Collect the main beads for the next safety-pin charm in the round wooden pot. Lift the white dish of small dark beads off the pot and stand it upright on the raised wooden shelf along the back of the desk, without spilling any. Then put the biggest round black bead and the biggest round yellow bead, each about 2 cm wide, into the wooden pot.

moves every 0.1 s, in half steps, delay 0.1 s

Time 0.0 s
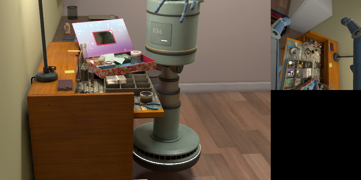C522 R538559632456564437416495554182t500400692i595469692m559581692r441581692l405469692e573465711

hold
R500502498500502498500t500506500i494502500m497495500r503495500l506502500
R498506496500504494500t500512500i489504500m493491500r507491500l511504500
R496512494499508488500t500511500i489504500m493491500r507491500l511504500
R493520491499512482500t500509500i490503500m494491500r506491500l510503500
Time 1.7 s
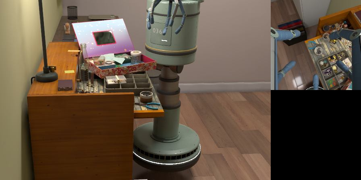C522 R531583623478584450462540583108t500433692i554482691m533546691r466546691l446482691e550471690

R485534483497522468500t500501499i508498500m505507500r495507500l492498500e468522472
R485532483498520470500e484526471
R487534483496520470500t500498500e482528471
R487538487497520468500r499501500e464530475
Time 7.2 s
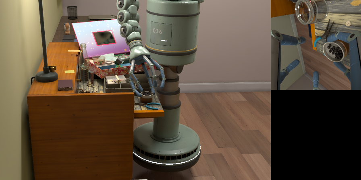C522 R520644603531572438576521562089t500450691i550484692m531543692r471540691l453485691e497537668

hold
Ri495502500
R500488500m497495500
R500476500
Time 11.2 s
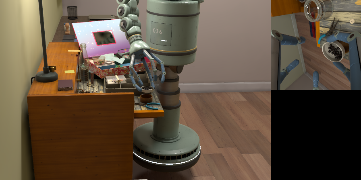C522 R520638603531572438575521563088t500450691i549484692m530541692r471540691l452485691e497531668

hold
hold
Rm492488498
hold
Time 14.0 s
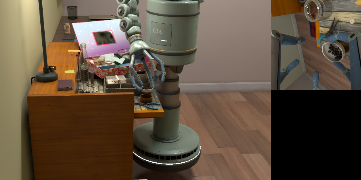C522 R520638603531572438575521563088t500450691i549484691m530541691r471540691l452485691e497531668

hold
hold
hold
Ri484505499
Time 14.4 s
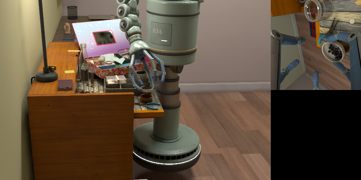C522 R520638603531572438575521563088t500450691i549484691m530541691r471540691l452485691e497531668

hold
Rm491487499
Ri483505498
hold
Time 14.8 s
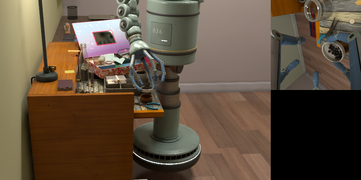C522 R520638603531572438575521563088t500450691i548484692m530541691r471540691l452485691e497531668

hold
Rm490486498
hold
hold
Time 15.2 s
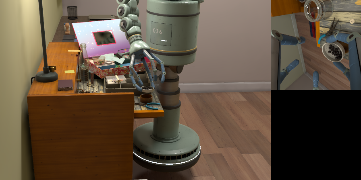C522 R520638603531572438575521563089t500450691i548485692m530542692r471540691l452485691e497531668

Rm490486497
Ri485505497
Rm489485497
hold
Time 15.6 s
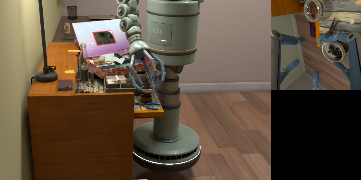C522 R520638603531572438575521563088t500450691i548484692m530541692r471540691l452485691e497531668

hold
hold
hold
hold
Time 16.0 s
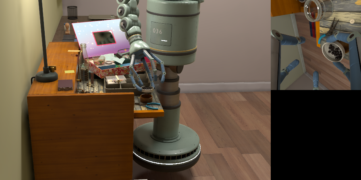C522 R520638603531572438575521563088t500450691i548484692m530541692r471540691l452485691e497531668

hold
Rm489485497
hold
hold
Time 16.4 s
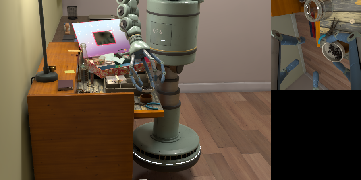C522 R520638603531572438575521563088t500450691i548484692m530541692r471540691l452485691e497531668

R496494500500502500500
R490486503500504500500
R480474506500508500500
R469462508500514500500
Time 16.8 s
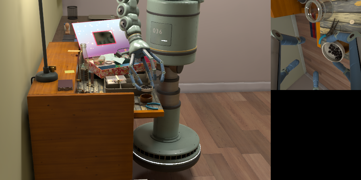C522 R519636604530572438576521562088t500450691i548484691m530541691r471540691l452485691e497530669

R457450511500518500500
R445442516500522500500i484505497
R435438517500526500500
R433442519500528500500
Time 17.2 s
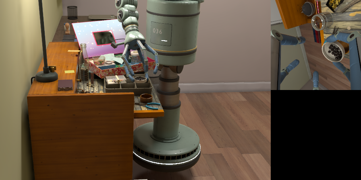C522 R510626606522572434583522551088t500450691i548484691m530541691r471540691l452485691e493520676

R425448518500530500500
R419456520502532500500i483505497
R414464523500532500500
R412472525500534500500e473492564
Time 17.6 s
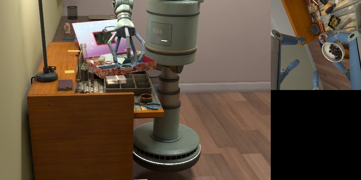C522 R494615610507572430592522532088t500450691i548484691m530541691r471540691l452485691e489511688

R408484525502534500500
R408492525502534500500
R401496522500536500500
R399500522500538500500
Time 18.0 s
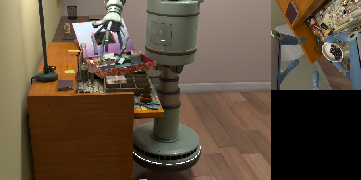C522 R474611615490572431597521509088t500450691i548484691m530541691r471540691l452484691e484510697

R399500522500538502500
R400502524502536502500i483505498m489485497
R400502524502536502500
R399502522500536502500
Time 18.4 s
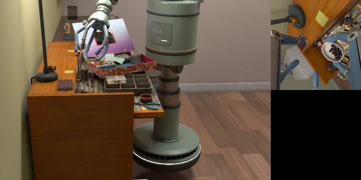C522 R452611620473572436596521483088t500450691i548484691m530541691r471540691l452484691e482508695

R403504522500538500500
R401502522500538500500
R405508520500534502500
R419522516500530502500
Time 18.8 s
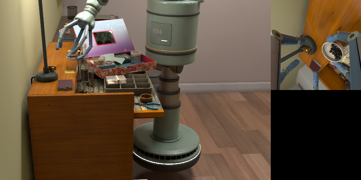C522 R429611626457572445588521458088t500450691i549484691m530541691r471540691l452484691e479510691

R443536513500522502500
R468544507500514502500
R488544503i482506497
R496528498
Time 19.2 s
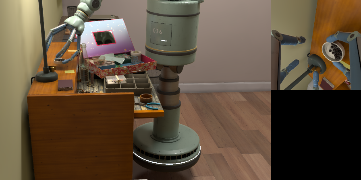C522 R416618629449572453581521445088t500450691i549484691m530541691r471540691l452484691e477517686

R498512500
hold
hold
hold
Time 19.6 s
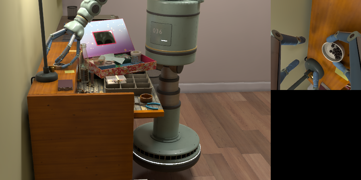C522 R416622629448572453580521444088t500450691i548484691m530541691r471540691l452484691e476521685

hold
hold
hold
hold
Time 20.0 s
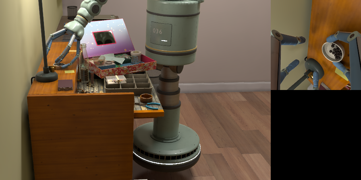C522 R416622629448572453580522444088t500450691i548484691m530541691r471540691l452484691e477521685

Ri481506497
hold
hold
hold
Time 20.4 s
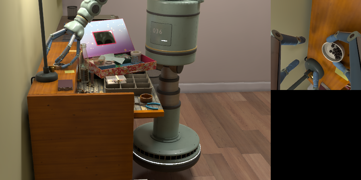C522 R416622629448572453580522444088t500450691i548484691m530541691r471540691l452484691e477521685

hold
hold
Rt500497500i484505498m491488498r498503500l497499500
R500500500502500500500t500491500i490503499m495494499r494508500l491497500
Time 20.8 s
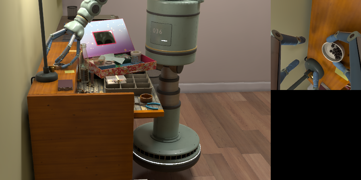C522 R416622629448572453580522444088t500450691i548484691m530541691r471540691l452484691e477521685

Rt500486500i498501500m500500499r491512500l486496500
R498498498t500487500i502499500m502503500r492510500l488496500
R498496500i505499500m503504500
R500494500i507498500m504505501l497499500
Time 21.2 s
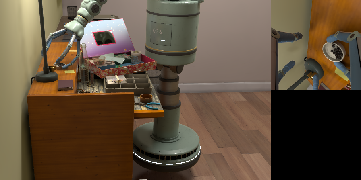C522 R416622629448572454580522444108t500436692i549484692m532544691r463551691l440480692e477520684

R502488502i507498500m504506500
R502480502i509497500m505507500
R508466501i507498500
R518456499500500498500i505498500
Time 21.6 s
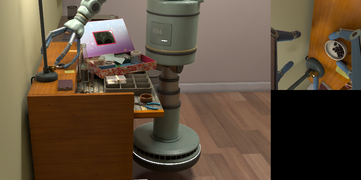C522 R416619629448572454580522444117t500433692i558481692m536550691r461553691l437480692e477518685

R540458495504500496500
R560470491506500496500m501501500
R563478491506500498500
R554484492506500496500
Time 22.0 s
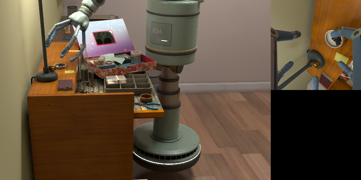C522 R424611629449574455580522445120t500433692i563480692m539553691r461553691l437480692e484509683

R540492495
R526494496
R514496499
hold
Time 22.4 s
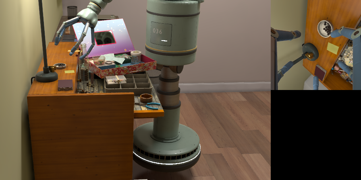C522 R433609628450575457581522445120t500433692i563480692m539554691r461553691l437480692e493505680

hold
hold
Rt500514500i488504500m506508499r495507499l512504500
Rm505507500r495507500
Rt500514500i488504500m507510499r493510499l512504500
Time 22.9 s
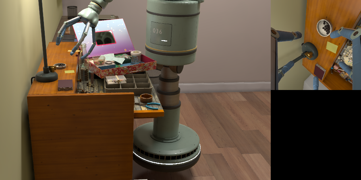C522 R433609627451576457581521445121t500441692i557481692m542557691r459557691l443481692e493504680

Rt500511500i490503500m507510498r493510498l512504499
Rt500511500i491503500m507510498r493510498l511504499
Rt500510500i491503500m507510497r493510497l511504498
Rt500509500i492503500m507510497r493510497l511504498
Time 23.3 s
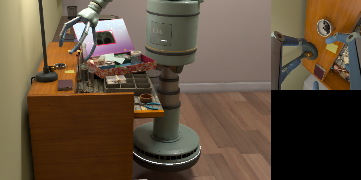C522 R433609627451576457581521445130t500456692i544486692m550569689r450569689l458486691e493504680

Rt500509500i492503500m507510497r493510497l511504498
Rt500509500i492503500m507510496r493510496l511504497
Rt500507500i492503500m507510496r493510496l511504497
Ri493502500m507510496r493510496l511504497
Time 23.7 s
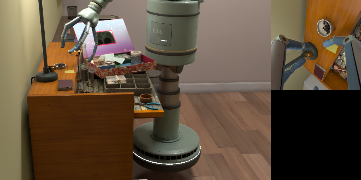C522 R433609627451576457581521445142t500468692i534489692m559581685r441581685l471491688e493504680

Rm507510495r493509496l511503497
R502500500502500500500m506508496r495508497l510503497
R512500497504500498500m505507496r495506497l510503496
R524502496506500496500r496505498l510503496
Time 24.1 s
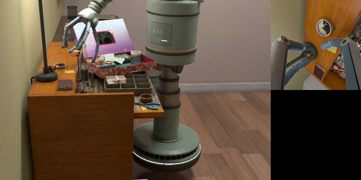C522 R434609627451576458581522445159t500470692i529491692m567593680r433592680l484495684e493504679

R544502495511500493500m503504498r497505498l510503495
R564506493517500489500m502503499r497504498l510503495
R584510491521498484500m502503499r497504498l510503495
R594514491525498482500m502503499r497504498l509503494
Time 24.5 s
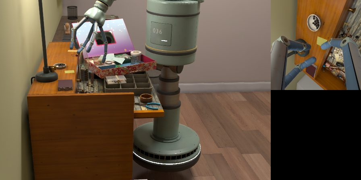C522 R445610626456582465582522447168t500470692i529491692m571598678r429597678l497499678e502503675

R596520490527498482500m502503499l509503494
R593528489527498482500m502503499r498503499l509503494
R586536491523496484500m502503499r498503499l509503494
R577544490521496484500m502503498r498503498l509503493
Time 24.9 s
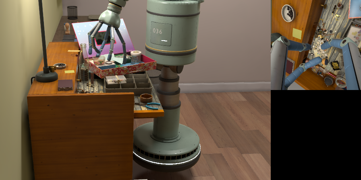C522 R465615625466592480585522452175t500470692i529491692m574602676r426602676l508503671e515504669

R571552490519496484500m503504498r497504498l508503493
R566560493519496484500m503504498r497504498l508503493
R562560493517496487500m502503498l508503493
R560562491515496487500m503504498r497504498l508502493
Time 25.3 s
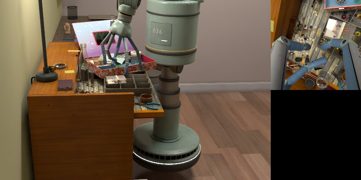C522 R480626625475597493588520458182t500470692i529491692m578607674r422607673l518506662e518512664

R558562491513496487500m503504497r497504497l507502493
R558562491513496487500r497505496l507502492
R554560496513496489500m503505496r496505495l507502492
R548552494513496489500l506502492
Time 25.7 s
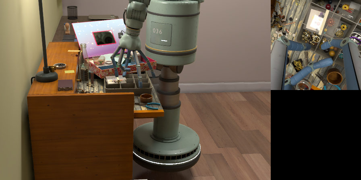C522 R493640624483599503591517462182t500470692i529491692m581611671r419612670l527509653e515524659

R536538495509498491500l506502492
R524526496506498494500m501502499l506502492
R510512499m501501499l506502492
R504506502l504501493
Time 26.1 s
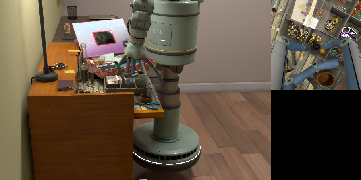C522 R500647624488599509592514465182t500470692i529491692m584616667r416615667l535511643e514534656

Rl503501494
Rl501500495
R500498500l501500496
R500490500l500500496
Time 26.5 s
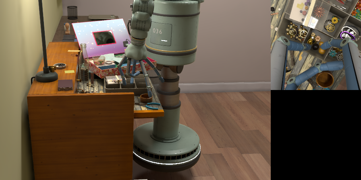C522 R500647624488599509593514465182t500470692i529491692m584616667r416615667l539513635e514534656

R500482500l500500496
R498482498500502502500l500500496
R500490496500504504500l500500496
R500510494498504504500l500500496
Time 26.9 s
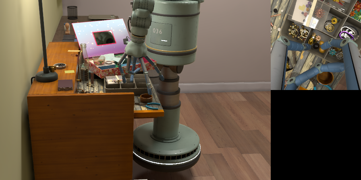C522 R500644623487599509592515464182t500470692i529491692m584616667r416615667l539513630e515532656

R499530492496506504500l500500496
R498536494498504504500l500500496
R500530498l500500496
R502524498l500500496
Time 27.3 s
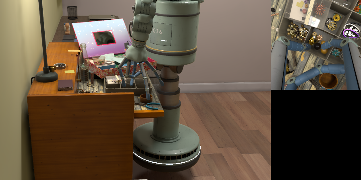C522 R500650622485599509590517461182t500470692i529491692m584616667r416615667l539513625e516536655

R500522498l499500496
R500522498l499500497
R500518500l499500497
R500514500l499500496
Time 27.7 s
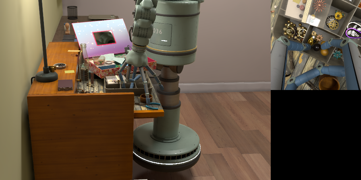C522 R500654622485598508590517461182t500470692i529491692m584616667r416615667l538512620e515540654

R500512498l499500496
Ri499500500
Rl500500499
Ri498501499
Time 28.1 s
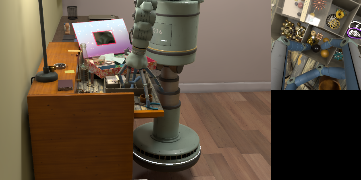C522 R500656622485598508590517461182t500470692i529491692m584616667r416615667l537512616e515543654

R500500500
Ri497501499
hold
hold
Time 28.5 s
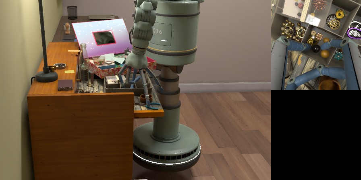C522 R500656622485598508591517461182t500470692i528491691m584616667r416615667l537512616e515543654

Ri499500500
Ri501500501
Ri502499501
R502502498
